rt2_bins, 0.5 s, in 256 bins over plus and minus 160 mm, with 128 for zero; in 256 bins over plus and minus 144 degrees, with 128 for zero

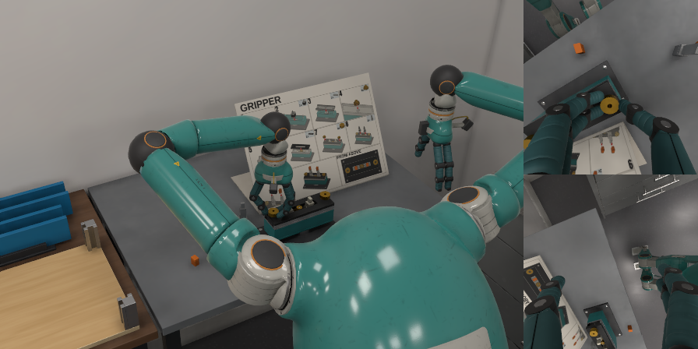R 336 -313 187, -1 0 -100, -98 18 1, 126, tips 0 -75 146, 12 74 147, -12 74 147. L 428 67 99, 0 1 -100, 43 90 1, 19, tips 0 19 146, 12 -18 147, -12 -17 147. Base. Camera -696 543 1060, 76 -30 -57, -37 -93 0

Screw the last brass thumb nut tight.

0 128 128 128 128 128 128 0 128 128 128 128 128 128 128 128 128 129 127 128 128 128 72 252 128 120 124 128 134 125 128 134 125 128 128 128
